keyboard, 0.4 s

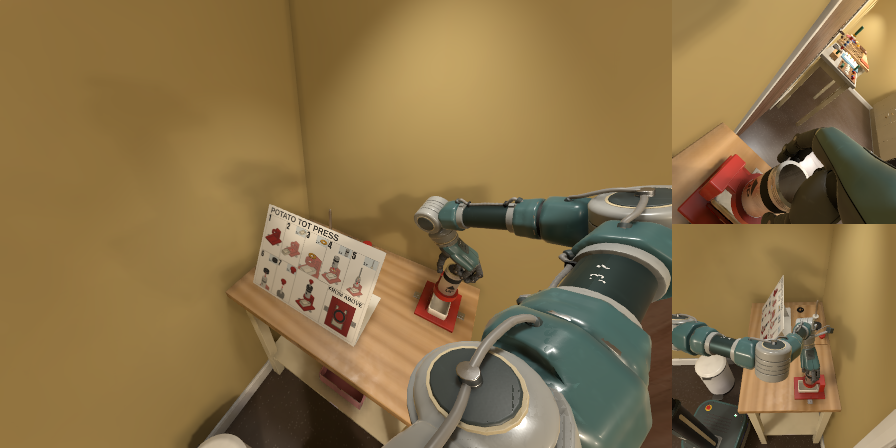R 343 548 432, 1 100 0, 92 -1 -39, 57, tips 14 11 124, 24 83 126, 6 84 125, -10 42 57, -22 42 53. Base. Camera 714, 0 64 77, 100 0 0

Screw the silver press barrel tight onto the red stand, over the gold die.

> a2 s1 q44 j1 z3 ring 0 -2 5 little 1 -2 3
